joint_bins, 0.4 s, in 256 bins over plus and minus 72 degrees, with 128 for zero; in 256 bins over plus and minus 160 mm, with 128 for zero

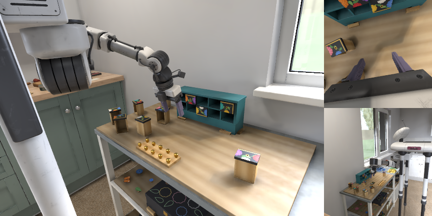R joints -68 107 102 140 -75 -65 -76, 616 6 131, 28 0 -96, 0 -100 0, 76. Torso joints 650. Base. Camera 99 -490 427, 63 69 -36, 71 -70 -8

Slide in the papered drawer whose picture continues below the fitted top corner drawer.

116 127 131 107 79 100 176 176 128 128 128 128
